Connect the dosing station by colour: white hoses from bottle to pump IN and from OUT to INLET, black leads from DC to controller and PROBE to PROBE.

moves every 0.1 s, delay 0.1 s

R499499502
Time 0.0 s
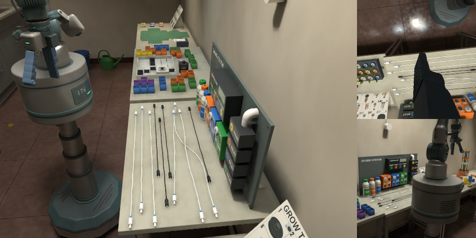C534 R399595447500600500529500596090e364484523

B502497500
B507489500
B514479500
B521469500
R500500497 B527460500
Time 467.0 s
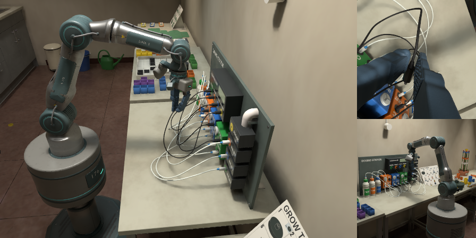C534 R504648479494600495430499572011e413569487

R524485464498517496500
R524486464498517496500
R525487464498517496500
R525487464498518495500
R525489464498518495500
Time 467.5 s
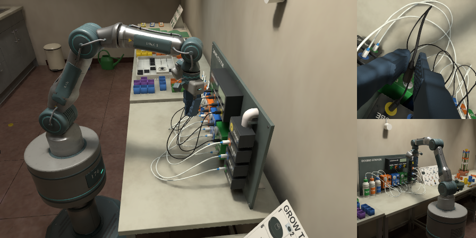C534 R516641461499600494455505589011e421573482

R526490465498517496500
R526492467498516496500
R525496471498514496500
R523501478499510497500
R521505485499506498500
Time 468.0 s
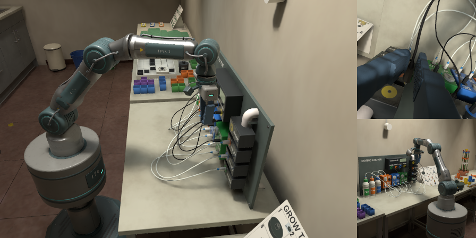C534 R531638442503600491485510598011e437586472

R518509492
R514509498
R507506500
hold
hold
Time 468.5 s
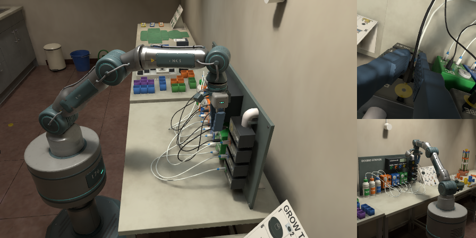C534 R537642439504599490488511599011e444594470

hold
hold
hold
R499499501
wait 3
R501499501
R503499501500501500500
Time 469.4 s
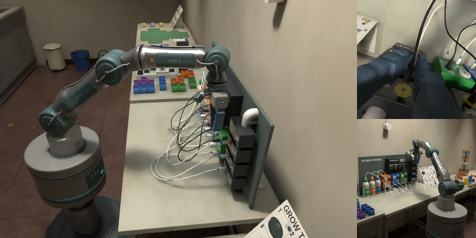C534 R538642439504599490488511599011e444594470

R504499502
R504499501
R503499501
R502499501
R502499501
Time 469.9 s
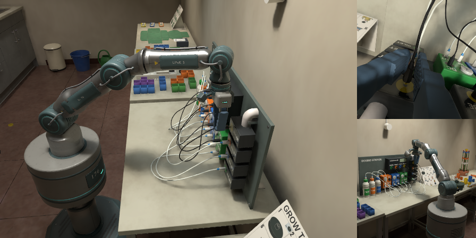C534 R540642440504599490488511599011e448598470

R503499501
R503499501
R502499501
hold
R501500501
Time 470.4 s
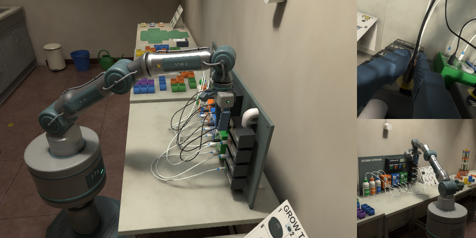C534 R542642440503599490488511599011e451602470

hold
hold
R503499501
R505499501
R507499501
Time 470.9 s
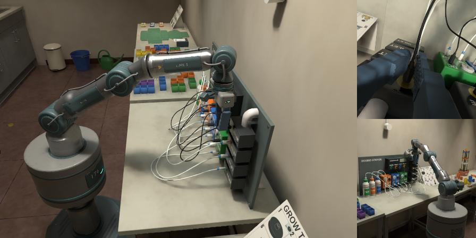C534 R543642440503599490488511599011e453606469

R505499502
R505499501e513525498
Re507513499
R503499500
R499500500
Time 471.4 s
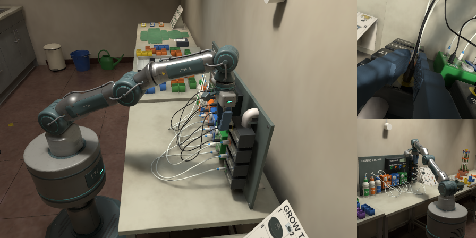C534 R543642440502599490489510599011e458614468

R498500500500500498500
hold
hold
R499499500500500500510
R499499500500500500507
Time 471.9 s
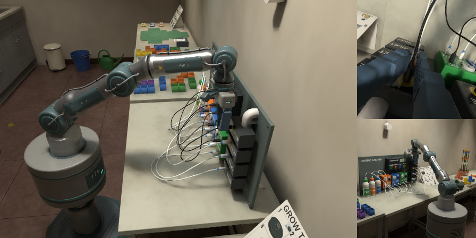C534 R543642440504599490488510599011e453605469

hold
R497499500
hold
R497497501
R496494502
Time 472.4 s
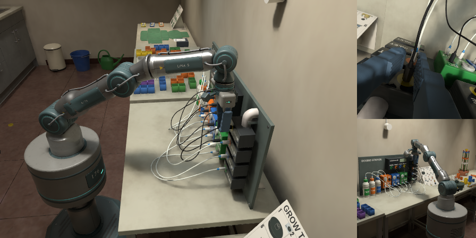C534 R543642440503599490488510599018e453605469

R495487503
R492480502500500499540
R487483500500501499540
R480486497501501499540
R472491494501502498540
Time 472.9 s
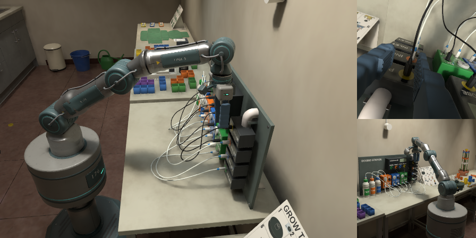C534 R539634441504599490489510599059e448598470

R465495491502503497531
R458497489502503496500
R453498487503503496500
R450498486503504496500
R450498486503504496500
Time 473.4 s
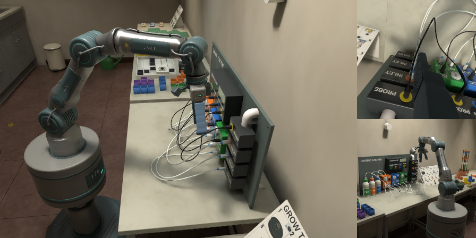C534 R519633436510599494495507600090e425577471

R451498487503504497500
R451497487503504497500
R452497487502504497500
R455497488502503497500
R461498490502503497500
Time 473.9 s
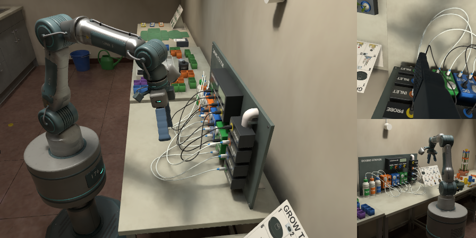C534 R492632429518598497503502600090e399564475

R469499492501503498500
R478499495501502499500
R489498498
hold
hold
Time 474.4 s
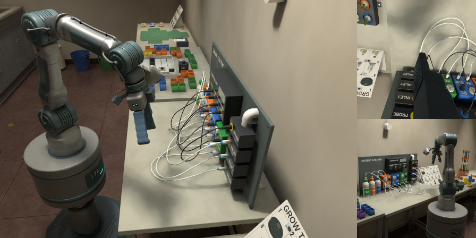C534 R480632426521598499506500600090e387561479

hold
R499499500
hold
hold
hold
hold
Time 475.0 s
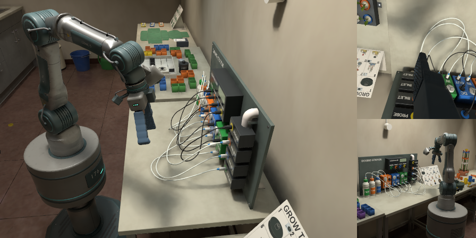C534 R480632426521598499506500600090e387561478

hold
hold
hold
hold
hold
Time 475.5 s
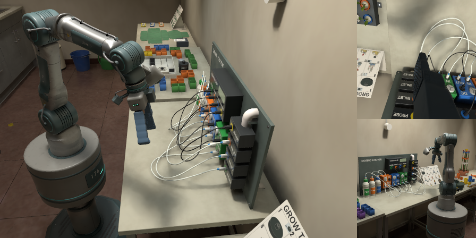C534 R480632426521598499506500600090e387561478

done
